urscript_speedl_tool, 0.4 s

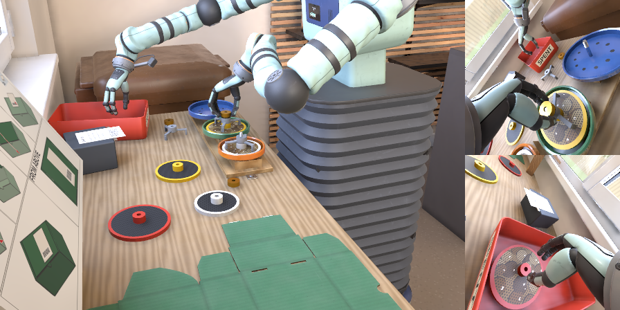R -344 457 1325, 1 100 0, -49 0 -87, 36, tips 13 15 104, 20 63 105, 5 63 105. L -26 440 1229, 0 100 0, 100 0 -6, 29, tips 12 -18 105, 21 -59 105, 5 -60 106. Base. Camera 529, -1 42 91, 100 2 0

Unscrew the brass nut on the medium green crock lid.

speedl(in_tool([0.000, 0.001, 0.000, 0.00, 0.00, 0.00]), a=5) # right
rq_move(142) # right
set_thumb([0.000, 0.000, 0.000]) # right
set_index([0.000, 0.000, 0.000]) # right
set_middle([0.000, 0.000, 0.000]) # right
speedl(in_tool([0.002, 0.001, 0.001, -0.01, 0.00, 1.78]), a=5) # left
rq_move(136) # left
set_thumb([0.002, 0.002, -0.002]) # left
set_index([0.000, -0.007, 0.000]) # left
set_middle([0.000, -0.004, -0.001]) # left
set_base([0.000, 0.000, 0.000])
